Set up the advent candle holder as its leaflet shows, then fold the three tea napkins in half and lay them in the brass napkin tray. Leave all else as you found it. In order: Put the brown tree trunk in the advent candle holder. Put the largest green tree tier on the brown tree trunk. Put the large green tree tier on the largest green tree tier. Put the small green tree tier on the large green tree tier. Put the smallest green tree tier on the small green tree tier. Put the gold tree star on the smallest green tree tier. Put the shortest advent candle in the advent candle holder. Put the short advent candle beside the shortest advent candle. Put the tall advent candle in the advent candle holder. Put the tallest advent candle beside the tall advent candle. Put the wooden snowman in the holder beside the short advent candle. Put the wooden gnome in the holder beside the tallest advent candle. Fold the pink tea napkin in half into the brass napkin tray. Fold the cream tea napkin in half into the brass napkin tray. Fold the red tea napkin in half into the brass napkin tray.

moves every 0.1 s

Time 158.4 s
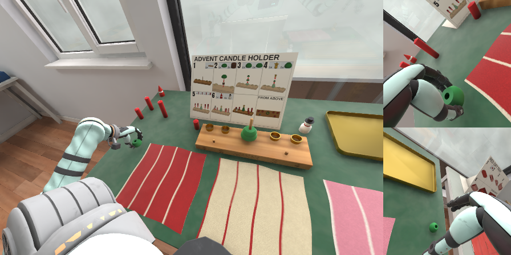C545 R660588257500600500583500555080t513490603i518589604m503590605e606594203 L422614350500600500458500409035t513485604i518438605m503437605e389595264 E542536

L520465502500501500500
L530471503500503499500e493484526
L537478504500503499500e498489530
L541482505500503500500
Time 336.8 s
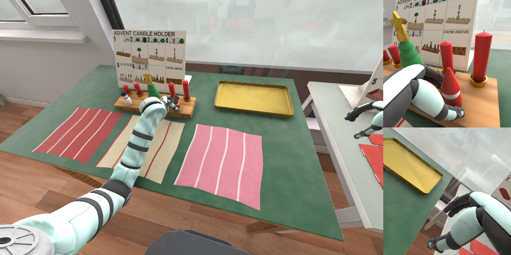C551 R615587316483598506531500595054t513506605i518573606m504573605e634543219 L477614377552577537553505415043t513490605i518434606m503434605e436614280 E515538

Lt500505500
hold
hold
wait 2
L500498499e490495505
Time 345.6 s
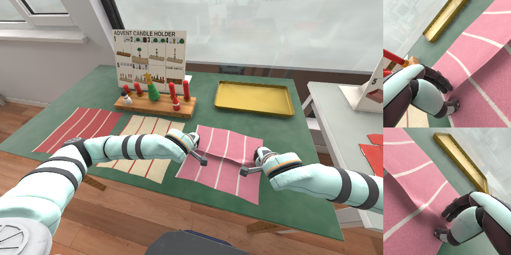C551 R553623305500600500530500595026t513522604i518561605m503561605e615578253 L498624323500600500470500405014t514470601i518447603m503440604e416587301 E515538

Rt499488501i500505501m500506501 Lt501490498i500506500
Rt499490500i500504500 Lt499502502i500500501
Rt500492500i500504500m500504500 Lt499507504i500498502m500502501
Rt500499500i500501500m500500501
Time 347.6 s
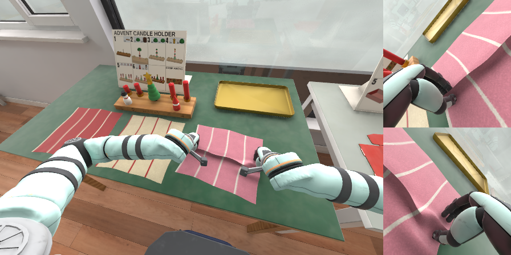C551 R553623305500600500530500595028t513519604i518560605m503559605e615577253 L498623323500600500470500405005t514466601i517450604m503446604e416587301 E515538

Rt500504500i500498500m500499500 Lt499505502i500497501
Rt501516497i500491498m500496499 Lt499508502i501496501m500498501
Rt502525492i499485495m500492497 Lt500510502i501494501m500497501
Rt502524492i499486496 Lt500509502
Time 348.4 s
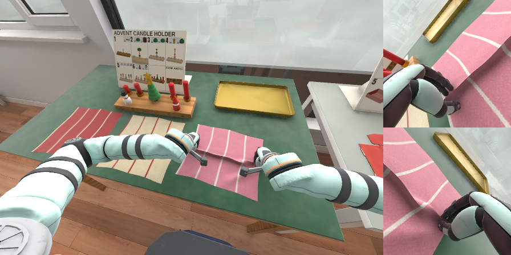C551 R553624305500600500530500595001t514537601i517549603m503551604e615578253 L498623323500600500470500405020t513476604i518444605m503444605e416587301 E515538

Rt499497502 Lt502482495i499510497m500506498
Rt499496502i500501501 Lt502476491i499515495m500508497
Rt500499500i500500501m500499500 Lt502479491i499514495m500508497
Rt500498501m500499501 Li500510496m500506498
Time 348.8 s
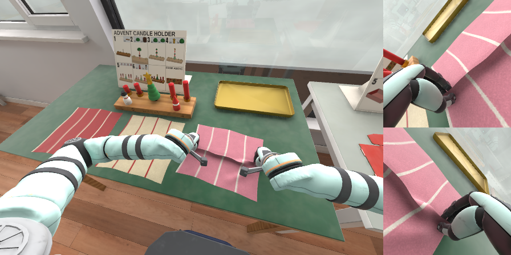C551 R553623305500600500530500595002t513534603i517548604m504550604e615578253 L498624323500600500470500405000t514462601i517451603m503450603e416587301 E515538

Rt500504498i500497499m500498500
Rt501513495i500492497m500495499 Lt502485493i500511496m501505499
Rt502519491i499488495m500492497 Li500512496
Rt502517492 Lm500506498
Rt503518491i499487494 Lt501484492i499513495
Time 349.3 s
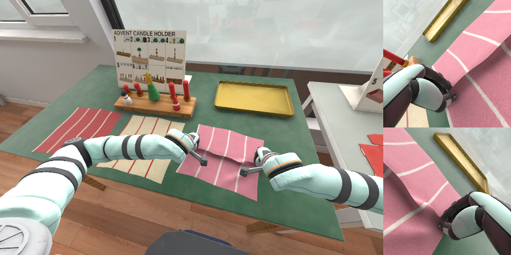C551 R553623305500600500530500595000t512536602i517547604m503547603e615578253 L498623323500600500470500405000t515462601i518451604m504451604e416587301 E515538

Rm501495498 Lm500507498
Rt503519491 Lt501483492
Ri501486494 Li499513495
Rm500494498 Li499514494
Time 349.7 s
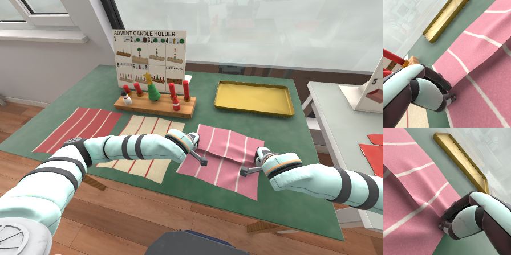C551 R553623305500600500530500595000t512537602i517547604m504547604e615578253 L498623323500600500470500405000t514462602i517451604m504452604e416587301 E515538

Lt502482491m500507497
Li500515494
Rt503519490i498486494
hold
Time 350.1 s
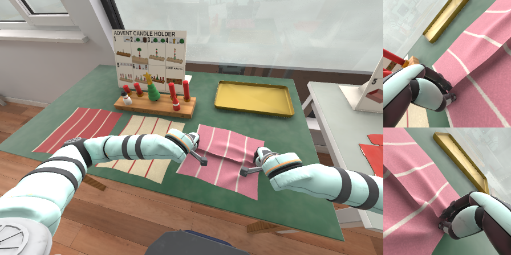C551 R553623305500600500530500595000t513537602i519546604m504546604e615578253 L498623323500600500470500405000t515462602i518452604m503452604e416587301 E515538

Rm500493497
Lm501507497
Rt503520490 Lt501486494i498511496m501505498
Lt499498499i499504498m501500499
Lt498509502i499497501m500496501
Lt498512503i500496501m500495501
Ri497486494 Lt498512502i500495501
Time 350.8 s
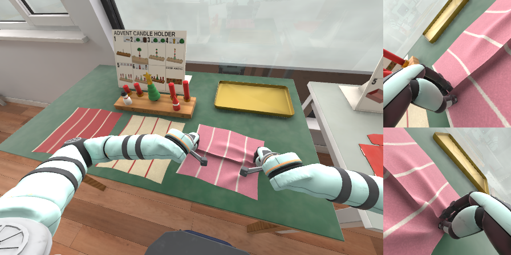C551 R553623305500600500530500595000t513537602i519546604m503546604e615578253 L498623323500600500470500405003t514466603i518451605m504451604e416587301 E515538

Lt499507501i500495501m500496501
Ri499485493 Li500496501m500497501
Rm501493497 Lt500505501i500496501m500496501
Lt500509500i500491500m499491500
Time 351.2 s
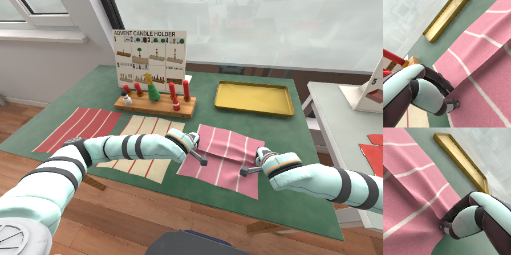C551 R553623306500600500530500595000t510537602i514546604m503546604e615578253 L498623323500600500470500405013t513474604i518448605m504448605e416587301 E515538

Lt500510500i500490500m499491500
Lt499509500i500491500m499492500
Lt499508500i500493500m500494500
Lt500510500i500490500m500491500
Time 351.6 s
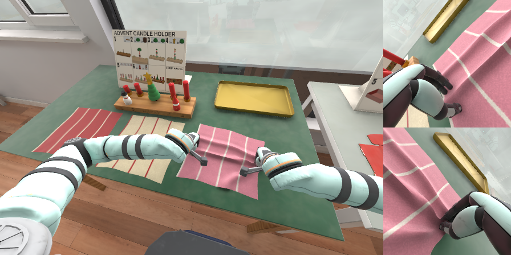C551 R553623305500600500530500595000t510537602i514546604m503546604e615578253 L498623323500600500470500405030t513482604i518439605m503439605e416587301 E515538

Lt500510500
Lm501494500
Lt500497500i500501500m501499500
Lt501484498i500510499m500505500
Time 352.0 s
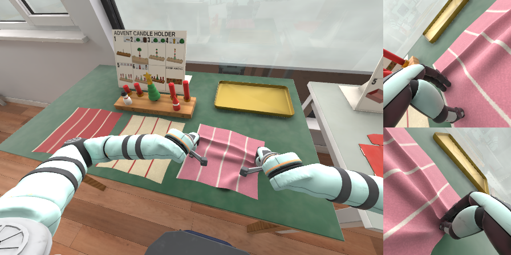C551 R553623305500600500530500595000t510537602i514546604m503546604e615578253 L498623323500600500470500405044t513489604i518433605m504433605e416587301 E515538

Lt502473495i500516498m500509499
Lt502471492i499518496m500510498
Lm500508498
Lt500495499i500503500m500503500
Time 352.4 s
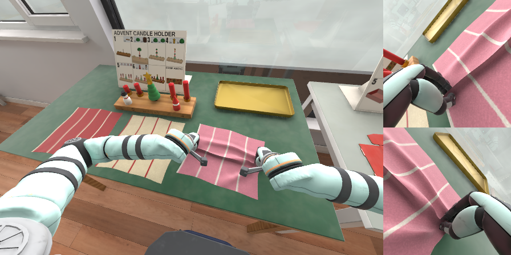C551 R553623305500600500530500595000t510537602i514546604m503546604e615578253 L498624323500600500470500405003t514462598i517450602m503442603e416587301 E515538

Lt499514505i501491503m500495502
Lt499525506i501485503m500490502
Lt499525505i500484502m500489502
Lt499517502i500486501m500490501
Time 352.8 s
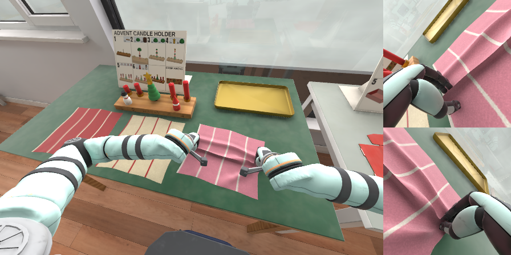C551 R553623305500600500530500595000t510537602i514546604m503546604e615578253 L498623323500600500470500405030t513480604i518438605m503436605e416587301 E515538

Lt499511500i500490500m500493501
Lt499508500i500493500
Lt500507500i500496500
Lt500505500i500502500
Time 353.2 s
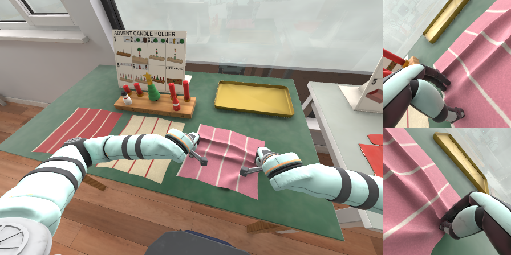C551 R553623305500600500530500595000t510537602i514546604m503546604e615578253 L498623323500600500470500405047t512490604i518428605m503432605e416587301 E515538

Lt500506500i500502500m500495501
Lt500508499i500499500m500491500
Lt500507499m500490500
Lt500502500
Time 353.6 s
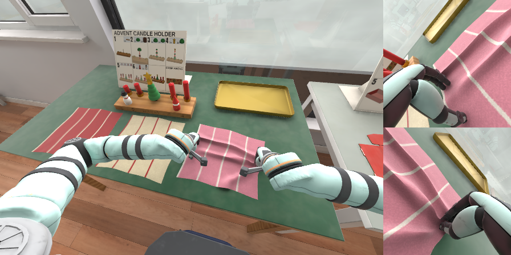C551 R553623306500600500530500595000t510537602i514546604m503546604e615578253 L498623323500600500470500405057t513497604i518428605m503427605e416587301 E515538

Li500497500m500492500
Lt500500501i500495500m500491500
Li500495500
hold
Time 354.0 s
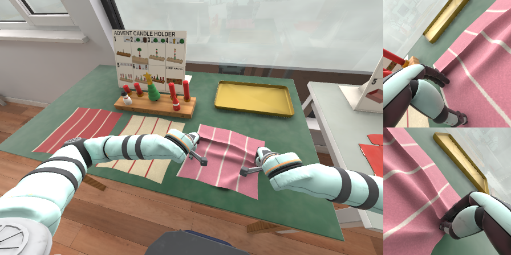C551 R553623305500600500530500595000t510537602i514546604m503546604e615578253 L498623323500600500470500405063t512497605i518423605m504420605e416587301 E515538

Li500499500m500497501
Lm500496501
Lt501494500i500505500m500502500
Lt501487500i500509501m500505500
Lt501480499i500513500m500509500
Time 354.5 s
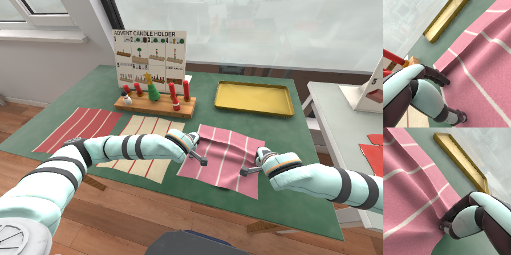C551 R553623306500600500530500595000t510537602i514546604m503546604e615578253 L498623323500600500470500405056t513493605i518428606m504420605e416587301 E515538

Lt501484499
Lt500490499m500507500
Lt500494499i500506499m500508500
Li500505499
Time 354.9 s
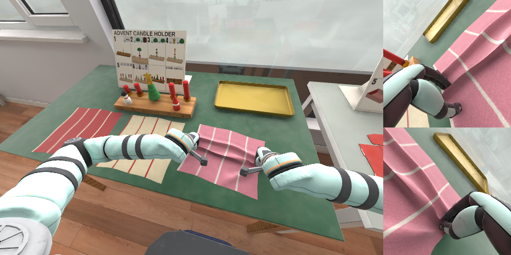C551 R553623305500600500530500595000t510537602i514546604m503546604e615578253 L498623323500600500470501405035t513480604i518437605m504428605e416587301 E515538

Lt500499500m500506500
Lm500505500
Lt500502500
Li500500501
L500499499
L500497499t500502501i500499501
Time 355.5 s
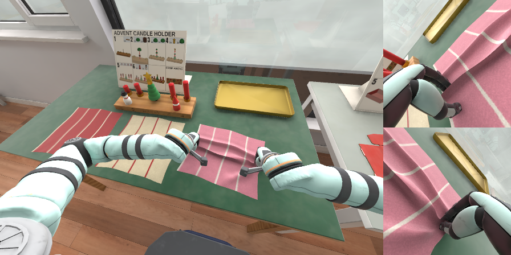C551 R553623305500600500530500595000t510537602i514546604m503546604e615578253 L498623323500600500470500405032t513480604i518439605m504433605e416587301 E515538

L499495499m500502500
L499492499t500509501i500493500m500498500
L500489499t500514500i500487500m500492500
L501488499t500515500i500486500m500490500
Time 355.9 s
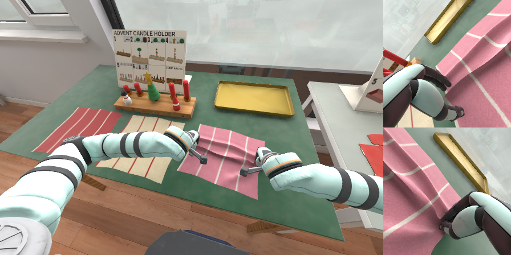C551 R553623305500600500530500595000t510537602i514546604m503546604e615578253 L498620323500600500470500405043t513487605i518433606m504432605e416586302 E515538

L500488499m500492500
L500490499
L500492499
L500493500
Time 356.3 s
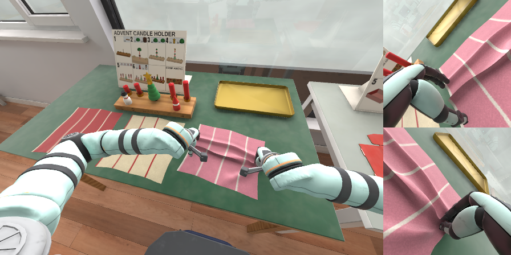C551 R553623305500600500530500595000t510537602i514546604m503546604e615578253 L498616323500600500470500405061t513498605i518423606m504424605e416584303 E515538

L500495500
hold
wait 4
L501499499
hold
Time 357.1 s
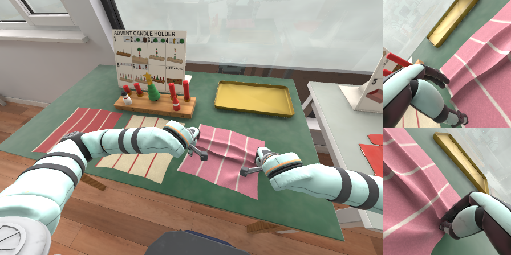C551 R553623305500600500530500595000t510537602i514546604m503546604e615578253 L498616323500600500470500405062t513498605i518423606m504424605e417583304 E515538

hold
Li500499500
R500498499t505516492i502488494m500496497 L500498498t500498500i500501500m500501500
R500497499t503500499i503500499m500505500 L499498497t500493500i500504500m500503500
R499496499t502483502i502514501m500515501 L498497496t499500500i500499500m500501500
R499495499t502478502i502517501m500516501 L498497494t500492500i500504500m500504500
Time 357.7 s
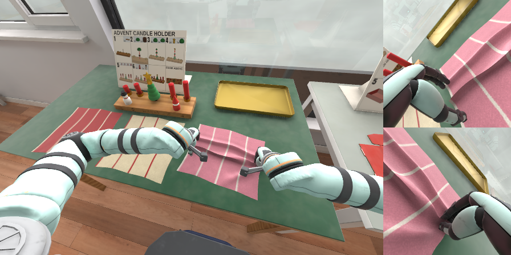C551 R553623305500600500530500595002t512535602i517549604m503551604e615577253 L498615322500600500470500405056t513494605i518425606m504426605e416583303 E515538

R500495499t501478502i501516501m500513501 L497497493t500499500i500501500m500502500
Rt500488500i501508500 L497496493t500497500i500501500m500501500
R499497499t500496500 L497496493t500489499i500507500m500505500
L497497493t500498500i500503500m500504500
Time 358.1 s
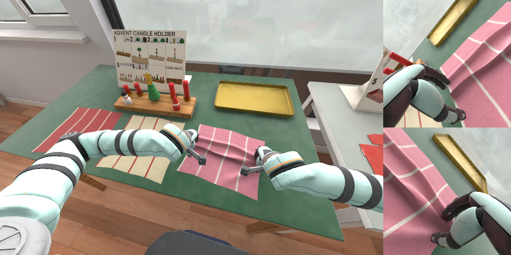C551 R553622305500600500530500595036t513515604i518564605m503564605e616577253 L497614319501600500470500405050t513490605i518427606m504428605e415583303 E515538

L497497493i500503500
R500497500 L497498492500501500500t500499500i500501500
L497499492500502500500t500501500i500502500m500501500
R500496499 L497498492t500499500m500503500
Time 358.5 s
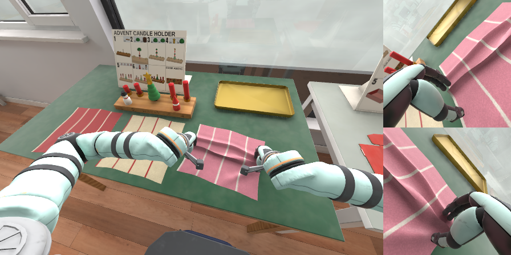C551 R553621305500600500530500595036t513515604i518564605m503564605e616576254 L495614316501600500468500405044t513487605i518431606m504431605e414583302 E515538

R500493499 L496498492500501500500t500498500m500501500
R500491499 L496499492501502500500t500491499i500505499m500503499
R499488498 L497500493501502500500t500499500i500501500m500501500
R498485496 L497500493500502500500t500492499i500506499m500504500
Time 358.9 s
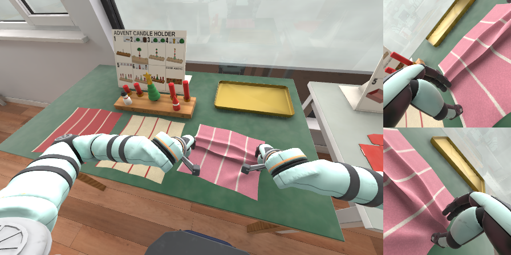C551 R553618305500600500530500595036t513515604i518564605m503564605e616574254 L494614313501600501466501406036t513483604i518435605m504434605e412583301 E515538

R495486490500501500500 L497500492500502500500t500502500i500502500m500501500
R491490483500502500500 L497500492t500497500i500503500
R488495480501503500500 L497500492500501500500t500504500i500499500m500501500
R487498478501503499500 L497501493
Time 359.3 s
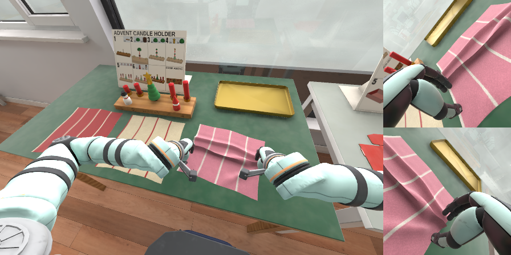C551 R550614299500600501533499594036t513515604i518564605m503564605e614573257 L492615310501600501464501407033t513482604i517437605m504435605e411584300 E515538

R487500478500503499500 L497502493t500503500i500499500
R488501479500502500500 L497502493
R491503481500501500500 L498502494
R494505484 L498501495
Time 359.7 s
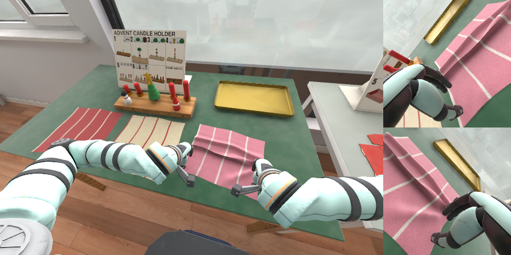C551 R545615291500600502535498593036t513515604i518564605m503564605e611575260 L491616308501600501464501407036t513485604i518436605m504436605e410585299 E515538

R497505487 L499500496
R498503491 L499500497e500498501
Le500497501
R499499498
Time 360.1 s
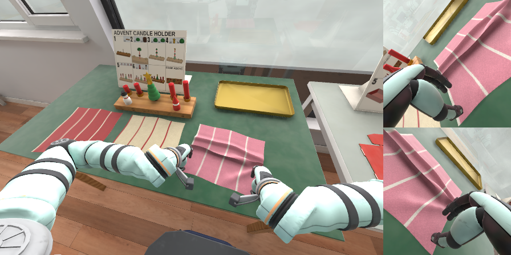C551 R544617287500600502536498593036t513515604i518564605m503564605e610576261 L491617307501600501464501407036t513485604i518436605m504437605e409585299 E515538

hold
L500499499
R500499499
R500501499 L501501500501500500500
R500504499 L501504501502500500500
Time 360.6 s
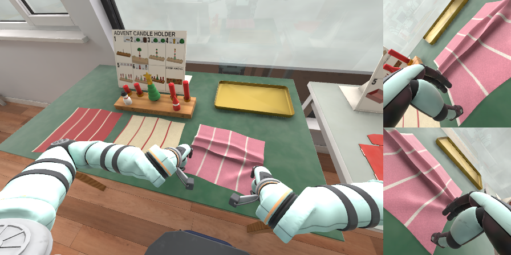C551 R544617287501600502536498593036t513515604i518564605m503564605e610577260 L491617307501600501464502407036t513485604i518436605m504437605e409585299 E515538

R499507498 L501507502
R499508498 L501508502
R500507499 L500507501
R500506499 L500506499
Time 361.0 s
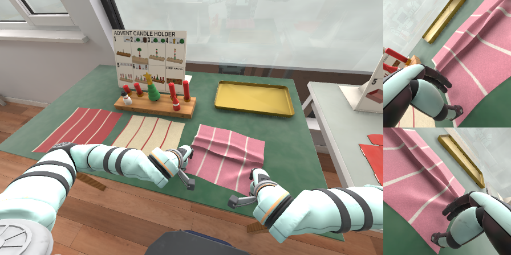C551 R544622287501600501536499593036t513515604i518564605m503564605e610580258 L491621308501600503464503407036t513485604i518436605m504437605e409587297 E515538

R500504499 L500504499
R500502499 L500502499
R500501499 L500501499
R499501499 L500501499
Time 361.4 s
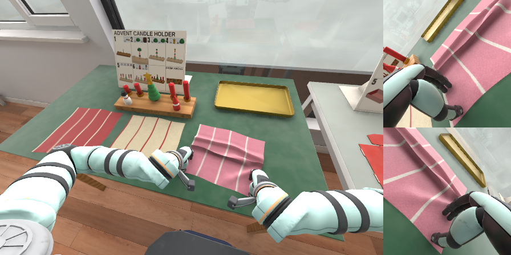C551 R544623287501600502536498593036t513515604i518564605m503564605e610581258 L491623308501600503464503407036t513485604i518436605m504437605e408588296 E515538

hold
R500501499
Rt500502500i500498500m500497500 Lt500498500i500503500m500502500
Rt501506500i500497500m500498500 Lt501491499i500506499
Rt501516497i499491499m500495499 Lt502481496i500512498m500506499
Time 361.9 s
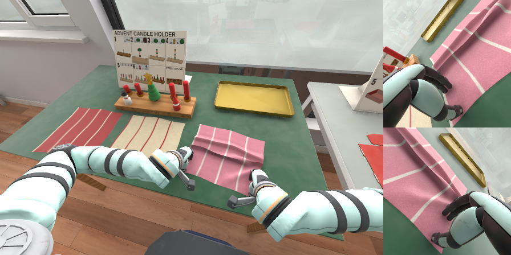C551 R544623287500600501536499593034t512516604i518563605m503563605e610581258 L491623309501600502464503407033t512484604i517438605m504438605e409588297 E515538

Rt502526493i499485497m500491498 Lt502474493i500515496m500508498
Rt502526492i499485496m500490497 Lt502477493i500513497m500508498
Ri500489497m500491498 Lt501488496m500507498
Rt500503500i500497500m500495500 Lt500500501i500502500m500503500
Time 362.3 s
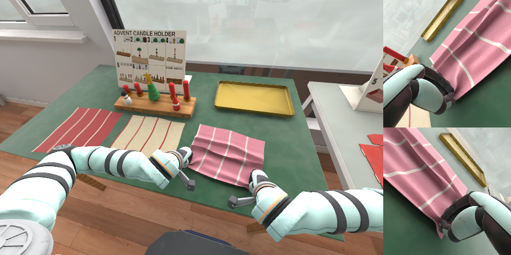C551 R544624287500600501536499593001t514538599i517550603m503553603e610581257 L491624308501600503464503407001t514462599i518451602m504446603e408588296 E515538

Rt500497503i500499501m500499501 Lt499504502i500500501m500501501
Rt500494503i500500501 Lt499506503i500499501
Rt500494503i500501501m500501501 Li500499501
Rt499492502i501503501m500502501 Lt500507503i500496501m500498501
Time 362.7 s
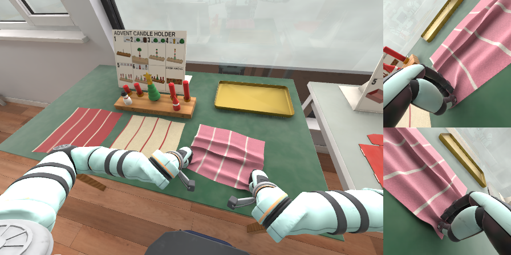C551 R544624287500600502536498593004t514534602i517550604m503552604e610581258 L491624308501600503464503407006t513467602i518450604m504447604e408588296 E515538

Rt499489502i501506501m500504501 Lt500510502i500494501m500496501
Rt499489502i501507501m500505501 Lt499510502i500493501
Rt499490502i500507501m500505501 Lt499511502i500495501
Rt499490502i500505501m500504501 Lt499510502i500498501
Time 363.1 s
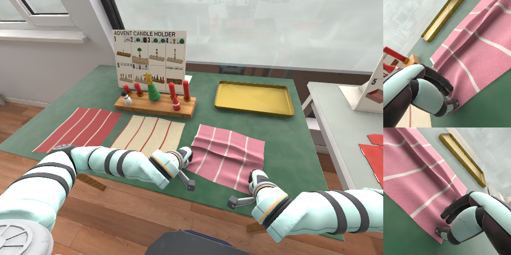C551 R544624287500600502536498593016t513527603i518556605m503556604e610581258 L491623309501600503464503407016t513473603i518444605m504444605e408588296 E515538

Rt500498501i500501501m500501501 Lt500502501
Rt501507499i500494499m500497500 Lt501493499i500505499m500502500
Rt502517495i499488497m500494498 Lt501486496i500509497m500505499
Rt502521492i499485495m500492497 Lt502484494i499511496m500506498
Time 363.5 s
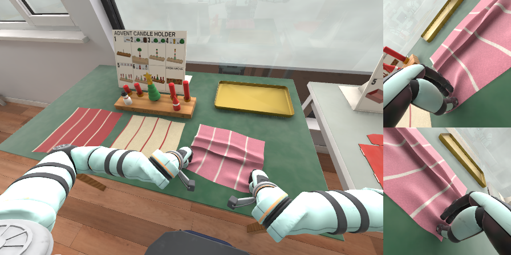C551 R544624287501600502536498593010t513531603i518552604m503555604e610581258 L491623308501600503464503407011t513470603i518447604m504445605e409588297 E515538

Rt502519491i499487495m500492497 Lt502481492i499512496m500507498
Rt501513494 Lm500506498
Rt502513494 Lt502487494i500509497
Rt502514493i500489496m501496499 Lt502486493i500510496m500505498
Rt502515493i500488496 Lt502485493i500511496
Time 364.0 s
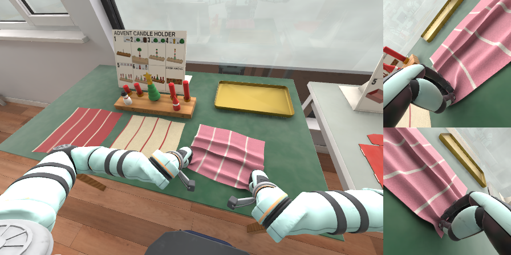C551 R544624287500600502536498593000t514538601i517549603m503549602e610582258 L491624308501600503464503407000t514462601i517451603m504450603e408588296 E515538

hold
Ri500487495m500496499 Li499512496m500505498
Rt502516493m500495499 Lm500506498
Rt502516492 Lt502484492
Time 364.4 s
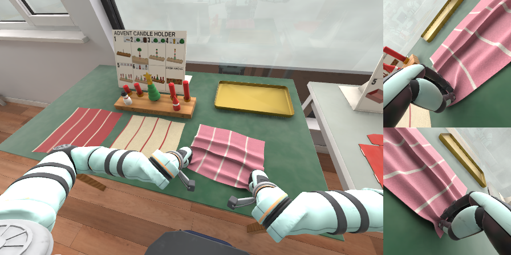C551 R544624287500600502536498593000t514538601i518549604m504548603e610581258 L491624308501600503464503407000t514462601i517451604m503451604e408588296 E515538

Ri499486495 Li500513495
Rt502517492m500495498 Lm501506498
hold
Ri499485494m500494498 Lt502483492
Rt502518491
Lm500507497
R500500499m500494497e499510494 Li499514494
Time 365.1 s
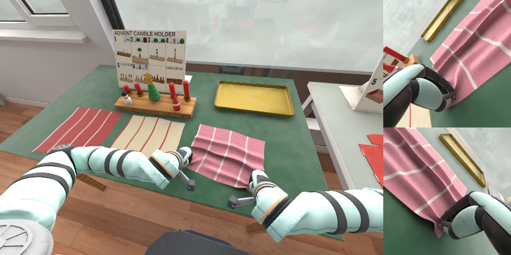C551 R544623287500600502536498593000t513538602i516549604m503547604e610581258 L491624308501600503464503407000t514462602i518451604m504451604e409588296 E515538

Ri501484493e495531480 Lt502483491
R500500499e490546469
Re483549464
Re478547463
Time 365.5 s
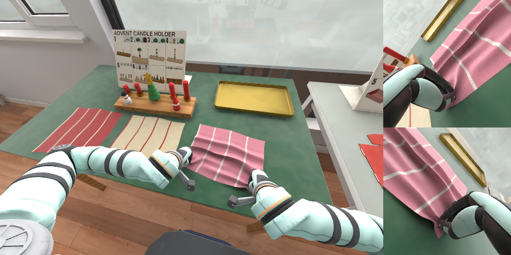C551 R544623287500600501535499593000t513538602i517549605m503547604e605598246 L491623308501600503464503407000t514462601i517451604m504451604e408588296 E515538

Re473543463
Re469537465
Re468531468
Re467526472
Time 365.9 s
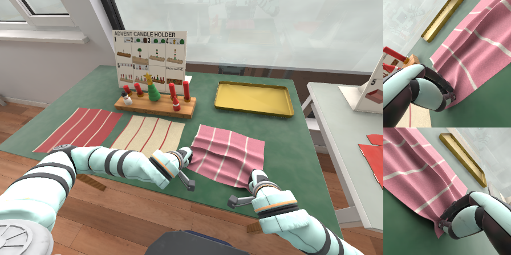C551 R544624287500600501536499593000t514538602i517549605m503547604e592615231 L491624309501600503464503407000t514462601i517451604m504451604e408588297 E515538

Re466522474
Re465518476
Re466514478
R500500499e477508486 L500499499
